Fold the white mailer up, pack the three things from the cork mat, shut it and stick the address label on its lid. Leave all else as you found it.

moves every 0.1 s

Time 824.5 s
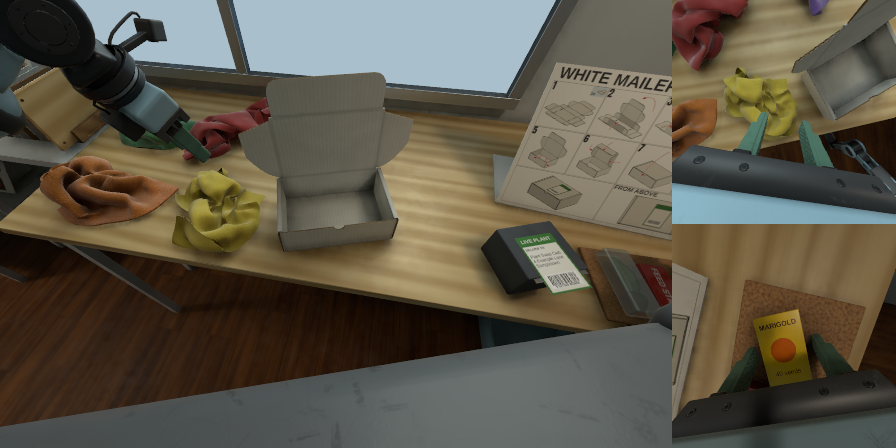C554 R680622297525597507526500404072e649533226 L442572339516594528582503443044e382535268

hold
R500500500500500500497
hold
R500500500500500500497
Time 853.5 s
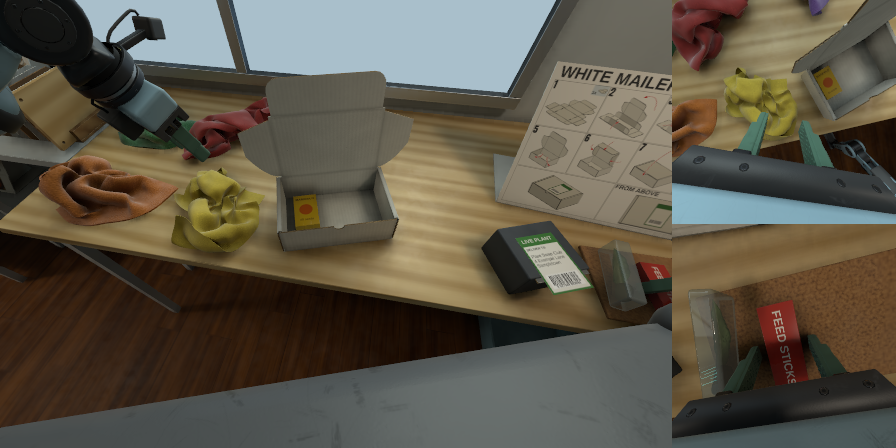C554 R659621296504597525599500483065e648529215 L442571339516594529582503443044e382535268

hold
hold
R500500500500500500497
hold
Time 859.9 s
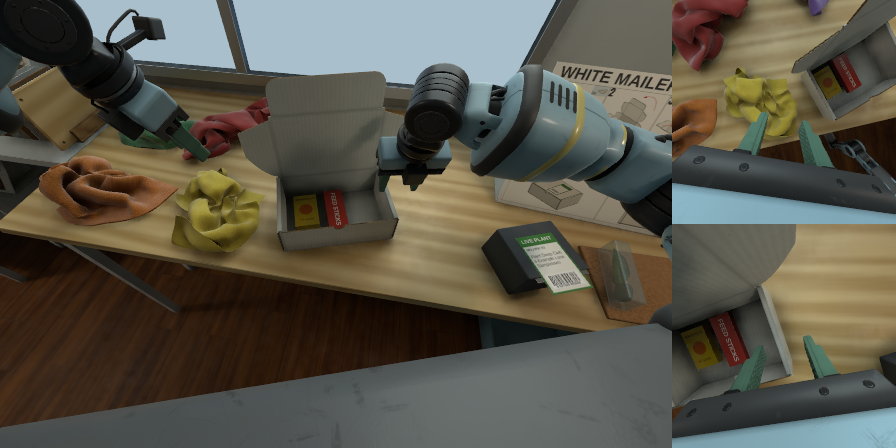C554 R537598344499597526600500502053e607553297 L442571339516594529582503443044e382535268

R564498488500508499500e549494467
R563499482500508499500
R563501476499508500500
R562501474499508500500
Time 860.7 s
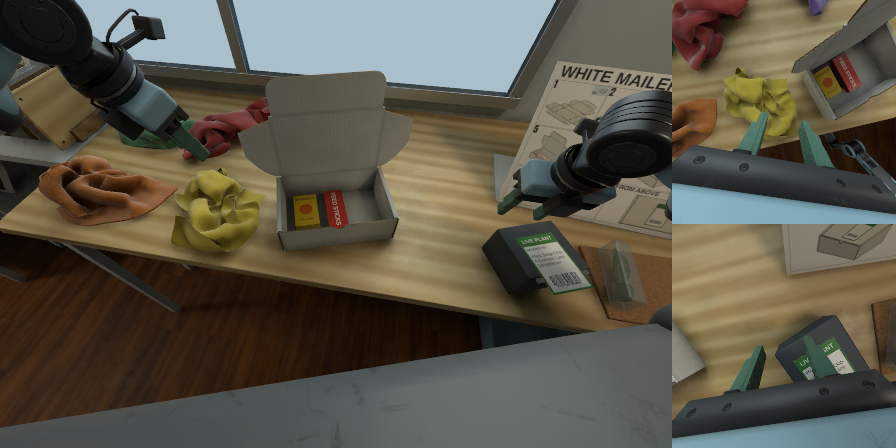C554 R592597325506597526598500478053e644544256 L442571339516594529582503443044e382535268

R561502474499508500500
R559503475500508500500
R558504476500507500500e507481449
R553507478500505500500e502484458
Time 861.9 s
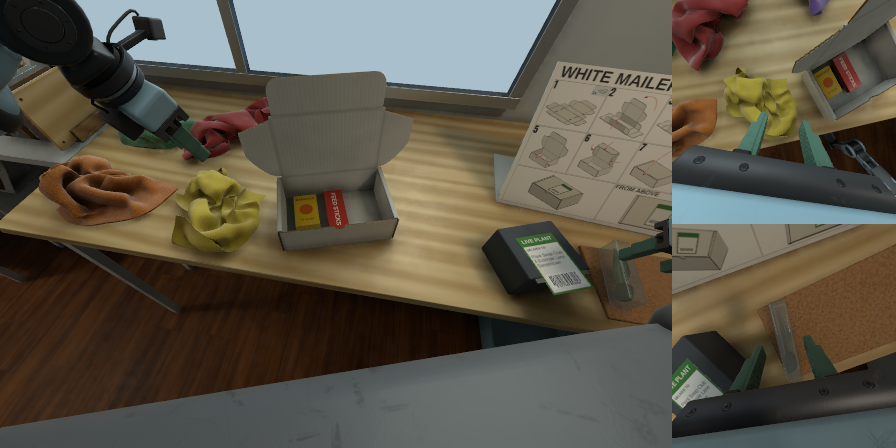C554 R640605304509597524593500463053e648529218 L442571339516594528582503443044e382535268

hold
R500516500500500500497
R500532500
R501534501
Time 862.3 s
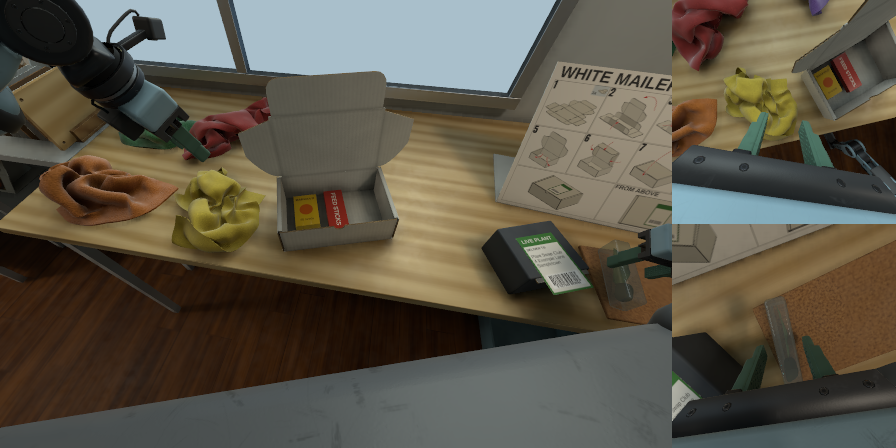C554 R640614304509597524593500463050e649529221 L442571339516594528582503443044e382535268

R501527500
R500520499
R500513499
R500507500
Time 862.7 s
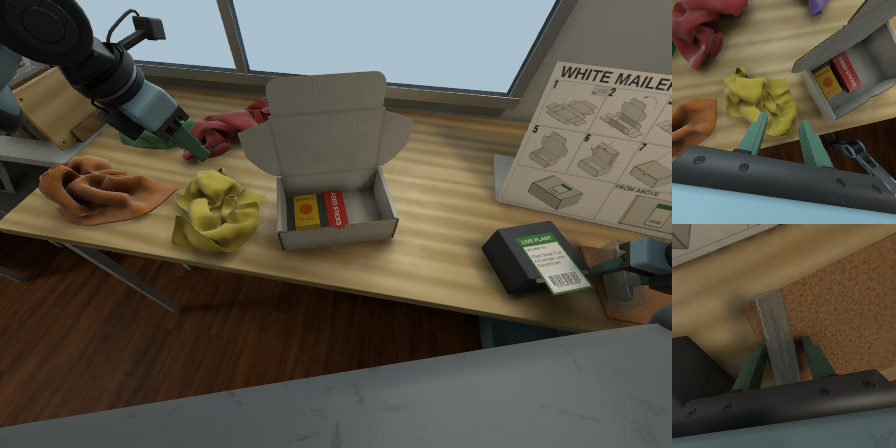C554 R640621304509597524593500463050e649531224 L442571339516594529582503443044e382535268

hold
R500500500
R500499500500499500497
hold
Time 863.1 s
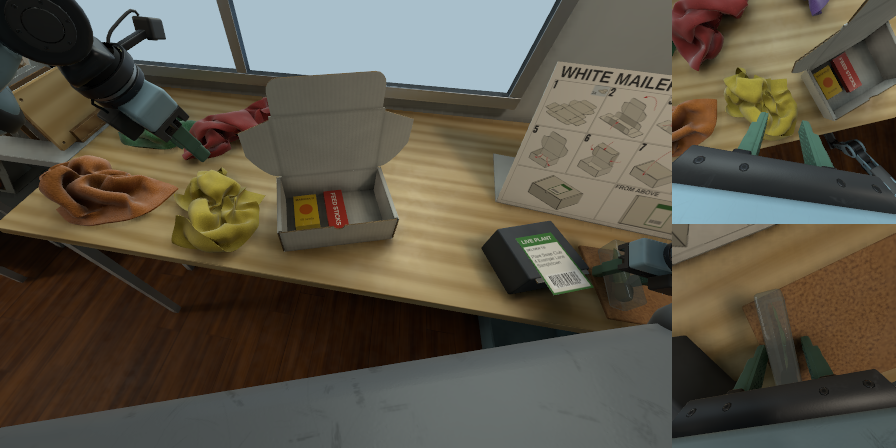C554 R640621304509597524593500464047e649531225 L442571339516594529582503443044e382535268

R500500500500500500497
hold
R500500500500500500497
hold
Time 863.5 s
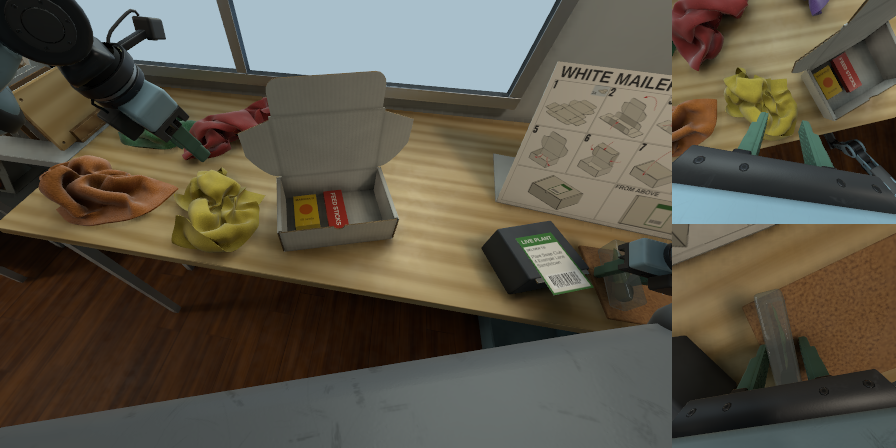C554 R640621304509597524593500463041e649531225 L442571339516594529582503443044e382535268

R500500500500500500497
hold
R500500500500500500497
hold
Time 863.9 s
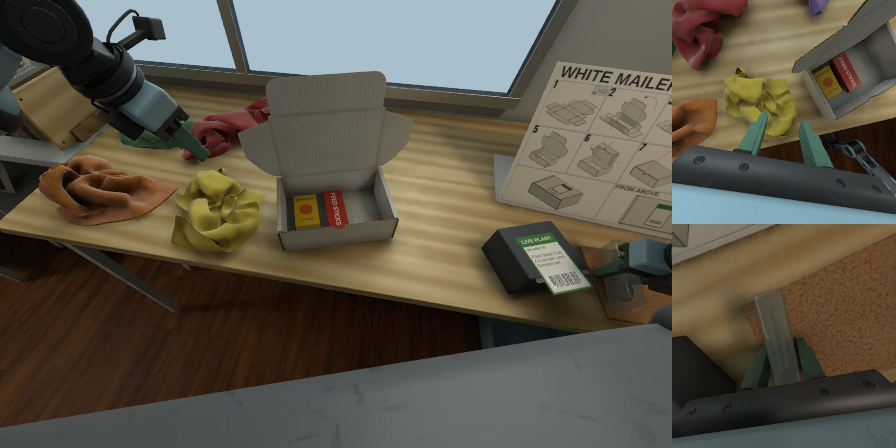C554 R640621304509597524593500463035e649531225 L442571339516594529582503443044e382535268

R500500500500500500497
hold
R500500500500500500497
hold
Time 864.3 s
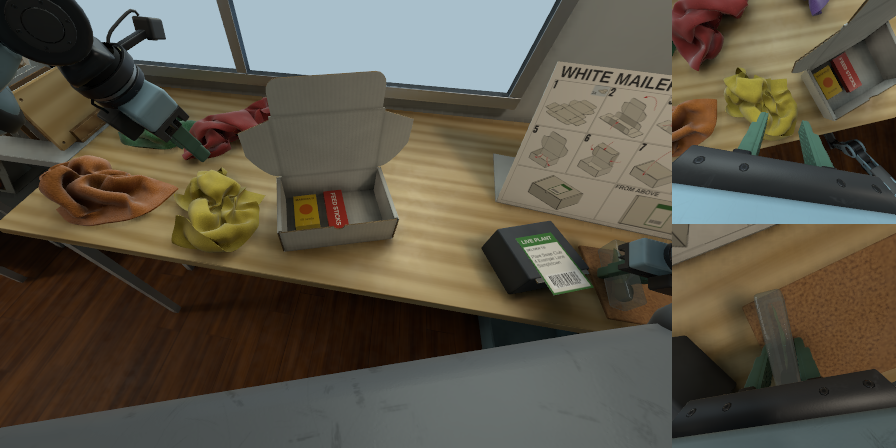C554 R640621304509597524593500463028e649531225 L442571339516594529582503443044e382535268

R500500500500500500497
hold
R500500500500500500497
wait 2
R499483501
R497465502e499496488
R488456504500499500500e499498490
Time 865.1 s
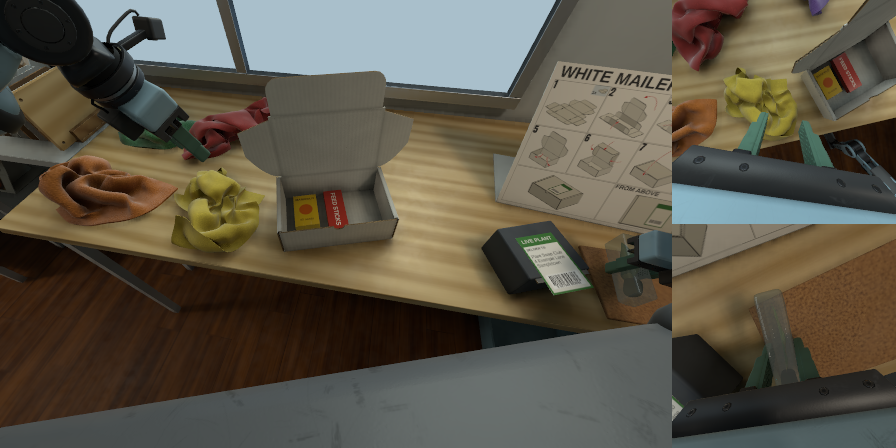C554 R639614304509597524593500463028e649530222 L442571339516594528582503443044e382535268

R478456508500496500500e500501497
R465466514500494500500
R454477519500493500500
R447488522500492500500
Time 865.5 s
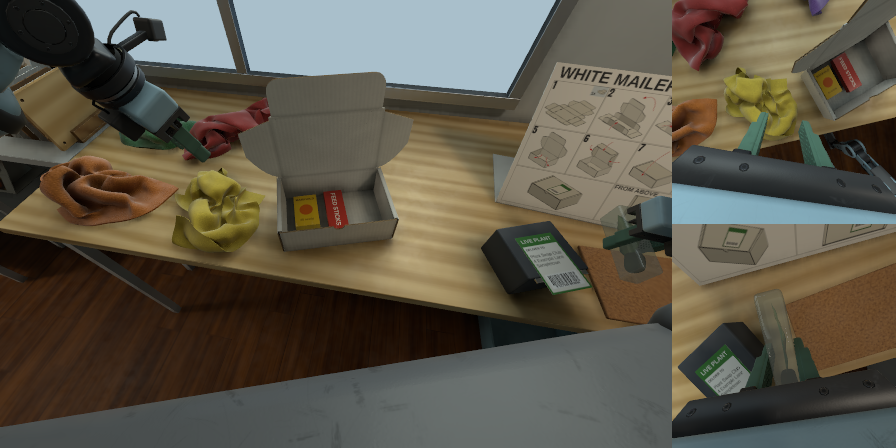C554 R625599310507597525596500471028e649532226 L442572339516594528582503443044e382535268

R444495523500491500500
R443499523500491500500
R443499523500492500500
R443500523500492500500
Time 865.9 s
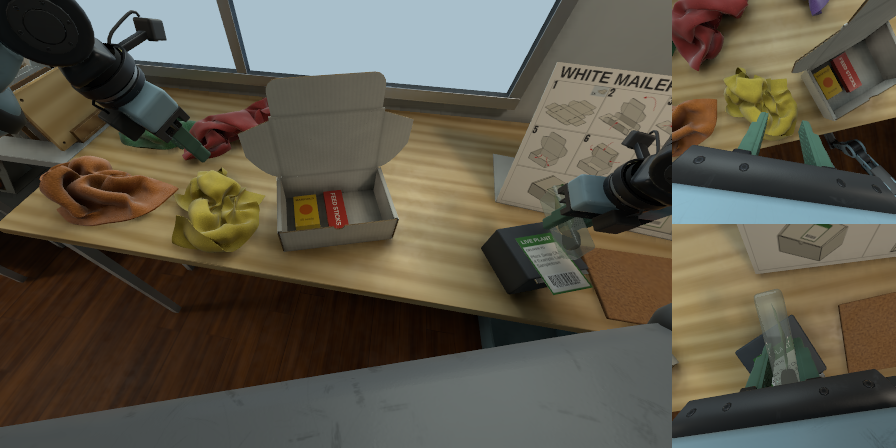C554 R601598320504597525599500483028e647540246 L442572339516594528582503443044e382535268

R443500523500491500500
R443499523500491500500e476517553
R443499523500492500500e472513552
R443499523500492500500
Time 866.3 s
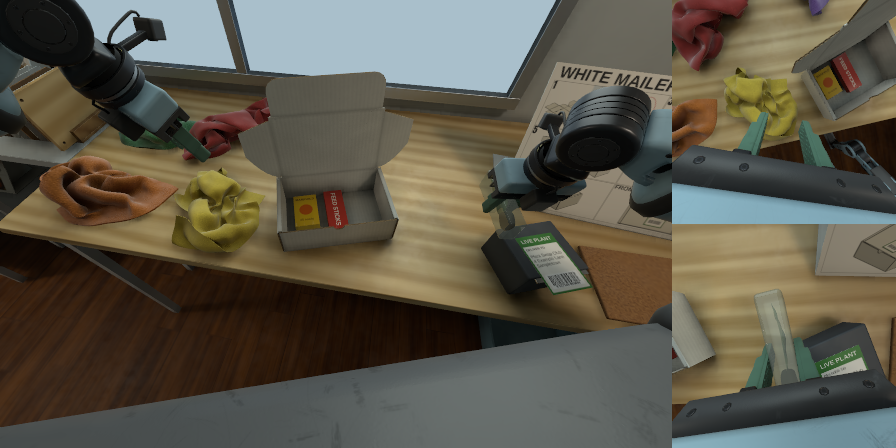C554 R576598331501597526600500496028e637548270 L442571339516594529582503443044e382535268

R443500523500492500500
R443500523501492501500
R442501521501492501500
R442502518500494500500
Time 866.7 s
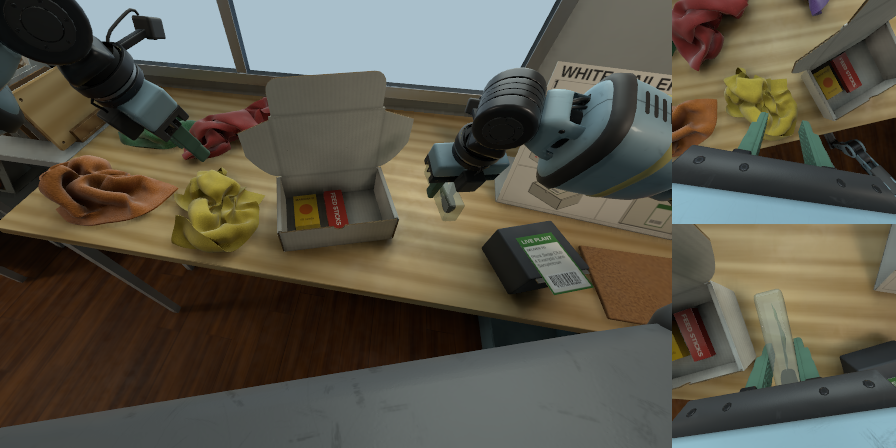C554 R550598340498597526600500508028e619553289 L442571339516594529582503443044e382535268

R442503516500496500500e452504533
R442506514500496500500e451503528
R446511512501497500500e453506522
R456522509501498501500e461511514
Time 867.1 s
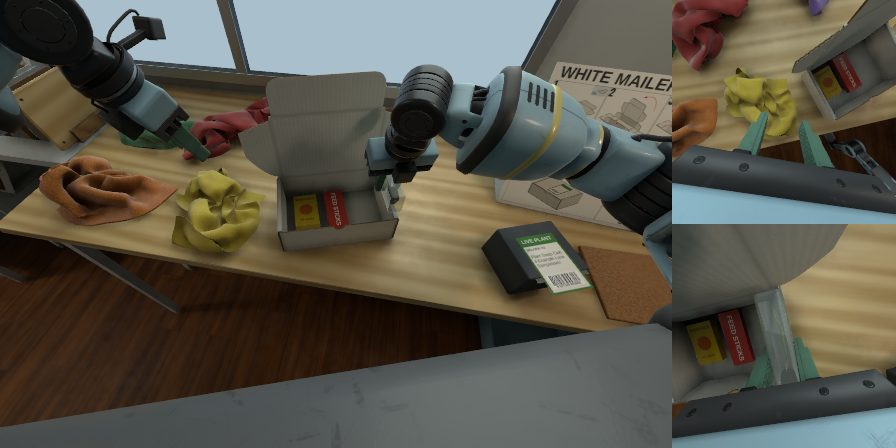C554 R526601347497597525599500514028e598555302 L442571339516594529582503443044e382535268

R469533507
R484538504
R495540502
R500533501
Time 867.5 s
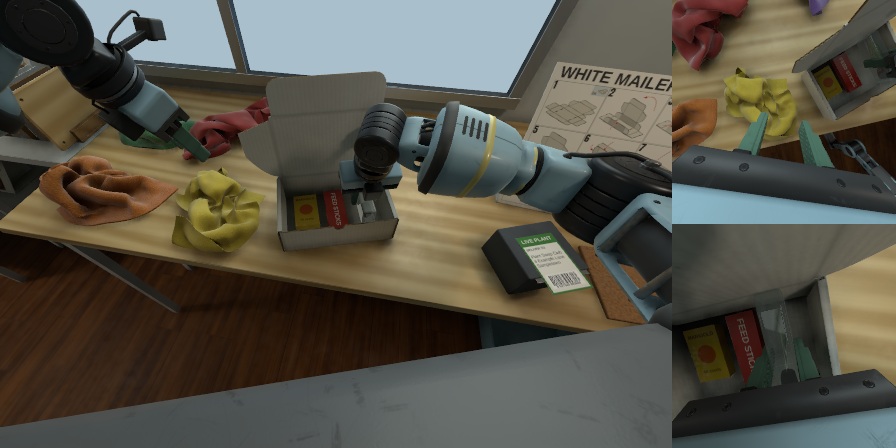C554 R517614348496597525599500514028e589563303 L442571339516594528582503443044e382535268

R500525500500500500508
R500514500
hold
hold
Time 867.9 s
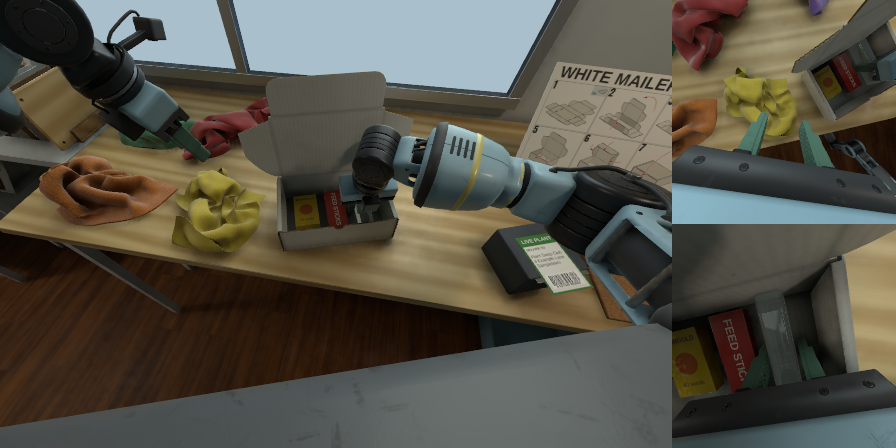C554 R517623349496597525599500514036e589566302 L442571339516594528582503443044e382535268

hold
hold
R501476494e506487503
R503452488500499500508e511477504
R508445489501494501500e518475501
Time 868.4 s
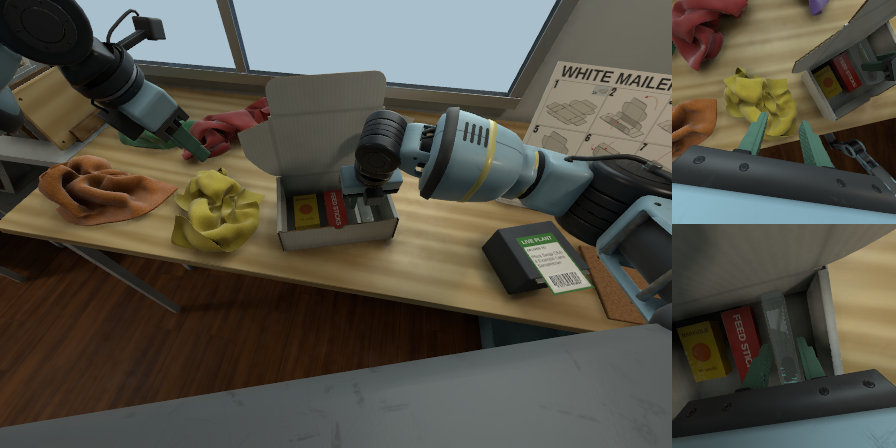C554 R517613346496597526599500515040e591561303 L442571339516594528582503443044e382535268

R515452493502487503500e526477496
R526459500504477505500e540482487
R534465506505469507500 L501500502500502500503
R537470509506465508500 L506500508500510500500
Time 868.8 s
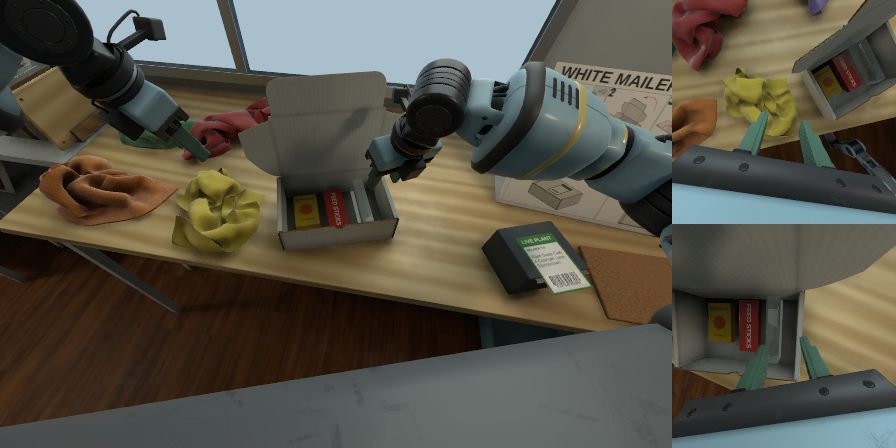C554 R527594346481594527589505545044e607553298 L442571339517594528581503442046e382535268

R536472511506465509500 L511500516499519500500
R532476514506465509503 L513500520499523500500
R526479519506466508500 L513499520499524500500
R518483524507466508500 L513499519499524500500
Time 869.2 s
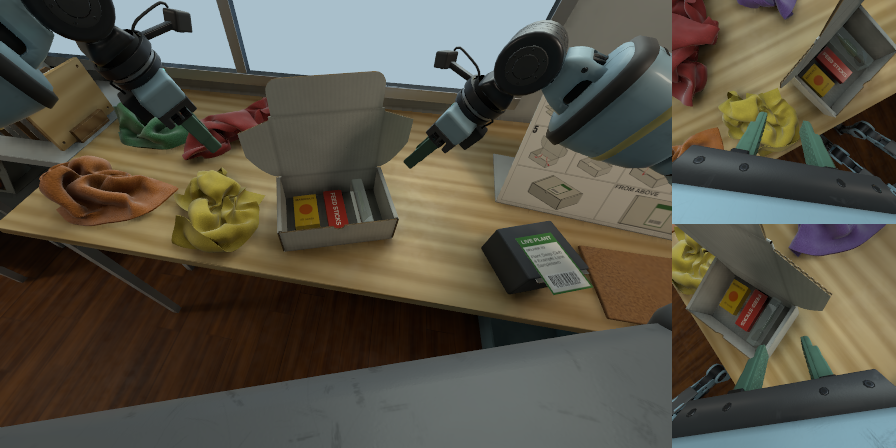C554 R541583352456588518553509584047e620551289 L447571347524595520559502419047e390536275

R511486529507466508500 L513500519500523500500
R506489532506467508500 L512500518500522500500
R504491529505472506500 L510500515500519500500
R503494524505477505500 L508500513500516500500
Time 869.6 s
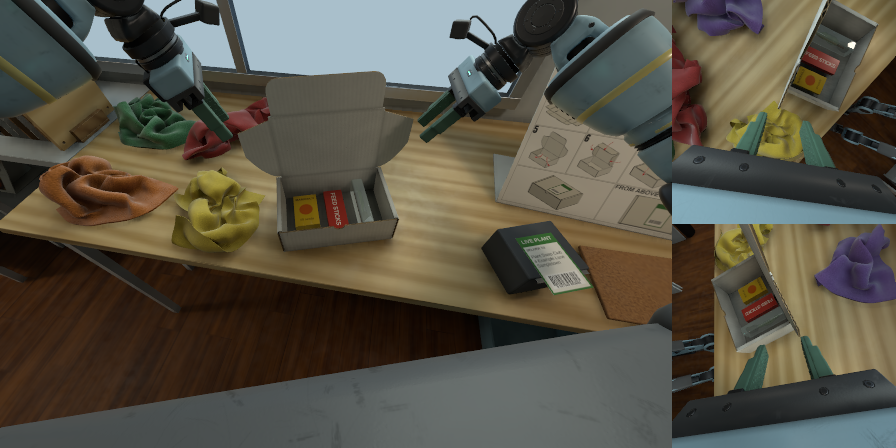C554 R545578364441581500508505600047e610551296 L452571354530595510530500405047e401536282

R503494522505479505500 L507499512500514501500
R502495517504484503500 L506499509500511501500
R500498508502493501500
hold
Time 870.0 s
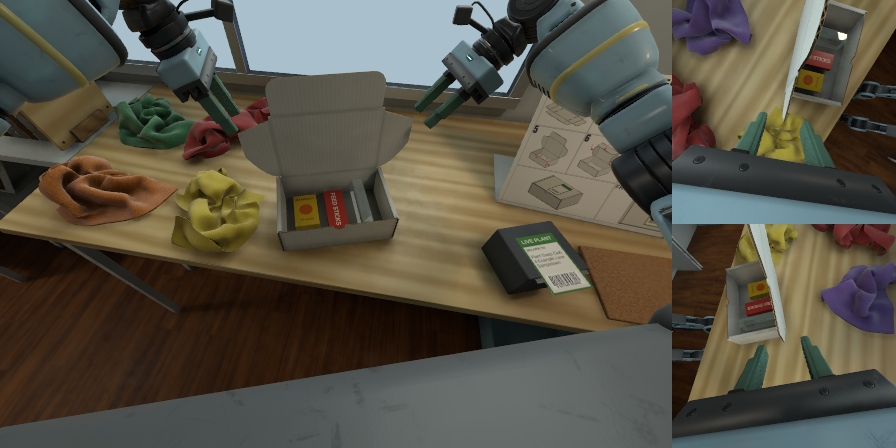C554 R545576371438578490485501599047e598548303 L454571358530595504515500401047e409535286

R501500500
hold
hold
hold
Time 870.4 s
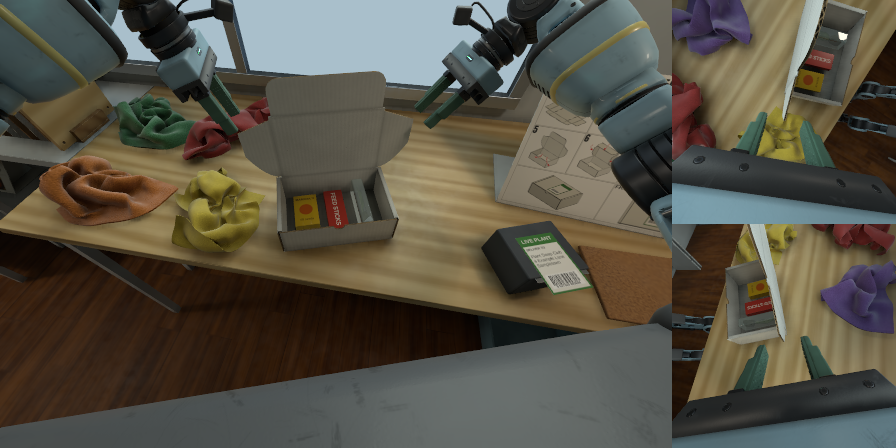C554 R546576371438578491486500599047e598548303 L454571358530595505515500401047e409535286

R491511494500500500489e506506497 L506518498500501500489e499506499
R482522488500500500481e509513494 L512535496500501499481e497515499
R481525490 L512536497
R485518496500501500472 L508524500500500500467
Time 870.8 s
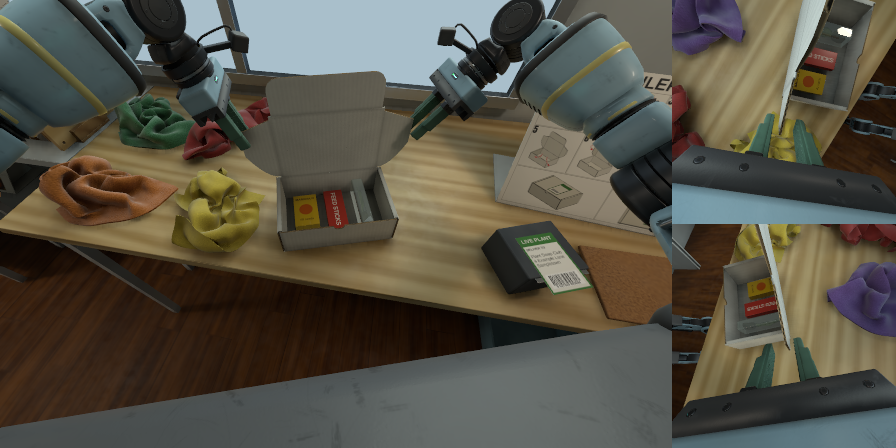C554 R541582368438578491486500599028e600552301 L458581357531595504514500401028e408540286

R491510499 L504513500
hold
R500501500
R500501499500501500500 L500500499500499500500
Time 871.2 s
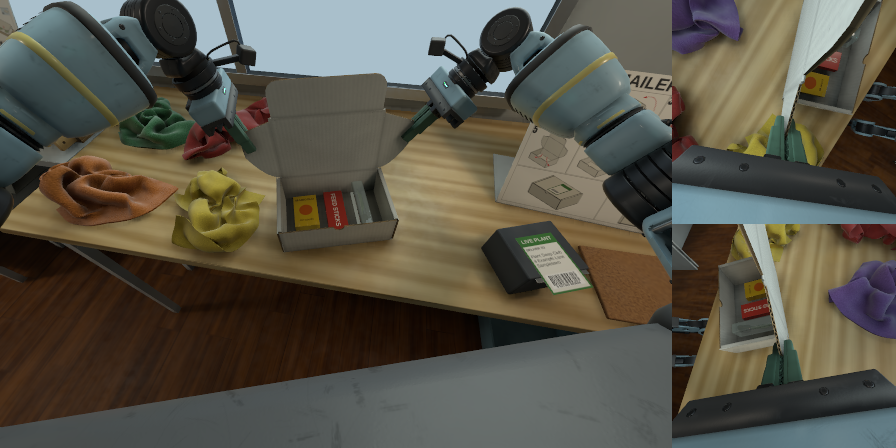C554 R538586368438578491486500599002e600554301 L459585357531595504514500401002e408541286

R500501496500509500500 L501501496500490500500
R501501491500519500500 L502501493500481500500
R500501487501527500500 L504501489500473500500
R498502485501531500500 L506501487501468500500
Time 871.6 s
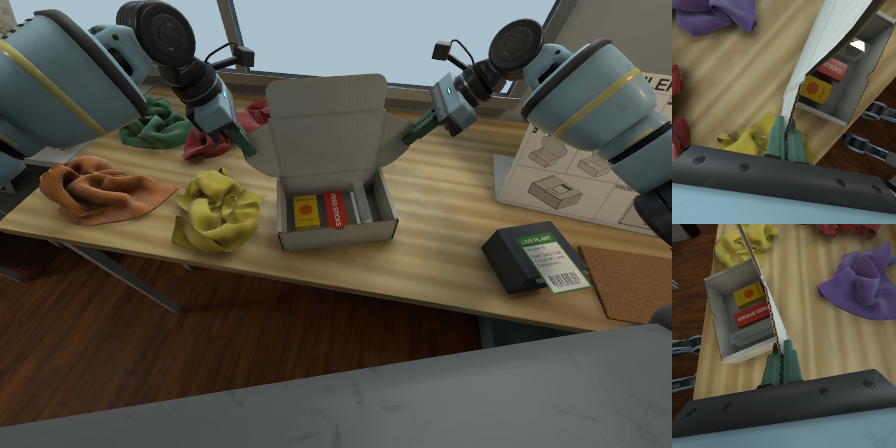C554 R538586365438578508512499599002e611556295 L460585354528595513538501408002e403542283

R496502484501532501500e532498477 L508502487501468499500e485497492
R494502485501532501500 L508502488500469499500
R493503485500531501500e513502488 L509502489500469499500
R491503486501530501500e501517493 L511503490501469499500e503508502
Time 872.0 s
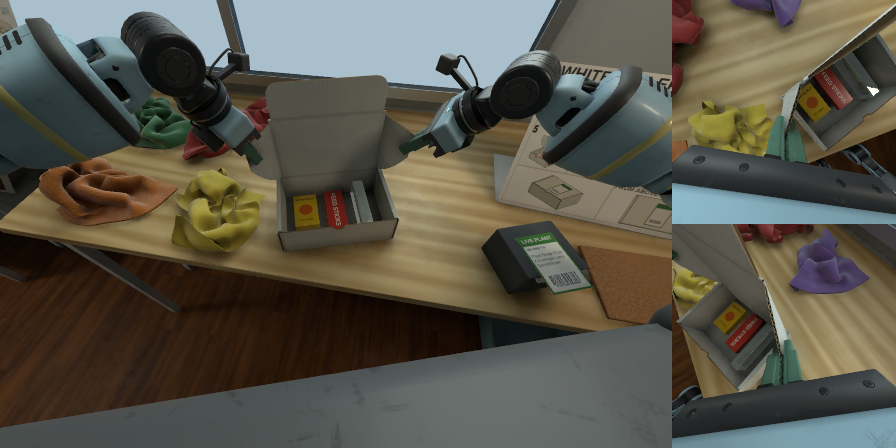C554 R536586358448576539557497582002e622556286 L463585349520594528577503436002e397541280

R490504487502530501500e491529498 L512503491501468499500e507511504
R489505488503532503500e483533502 L513504492503467498500
R487506488505535504500 L514505492505465497500
R486507489507535506500 L515507491507465496500
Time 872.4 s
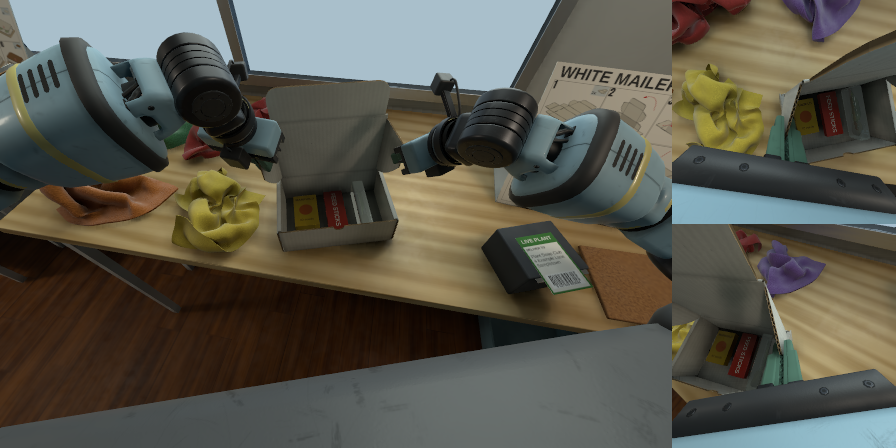C554 R531587353471570565590496544002e615569287 L469586345504591542598504482002e401544282

R486509489510534507500 L515509491511466496500
R489512489514528508500 L513512490514472496500
R494514489518516508500 L508515489518484498500
R499516490520507506500e502522483 L504517488520493500500
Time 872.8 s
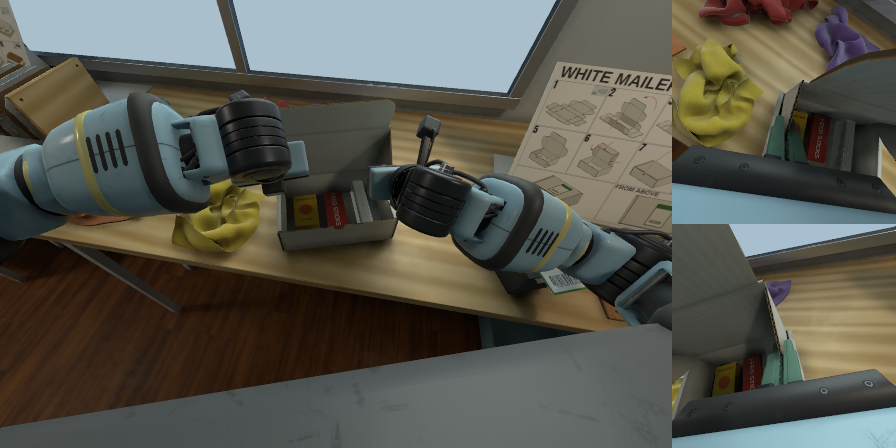C554 R527591348493551586600503506002e604582286 L474590341489578562598497521002e407549284

R501517490521502504500 L503519489520498502500
R502518492522500503500 L501521490521500503500e500517497
R503519493523498501500 L499522491522503505500e500517496
R503517495520497500500 L499520493518504506500e501516496
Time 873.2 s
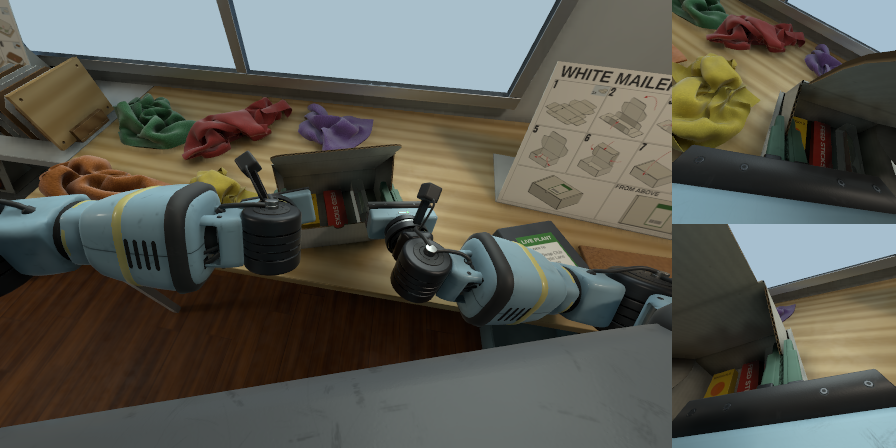C554 R527599344492518598600505508002e608590277 L475597337486551585598495520002e407557283

R502509497510498499500 L499512496509502503500
R501503499
R500501500499500500500
hold
hold
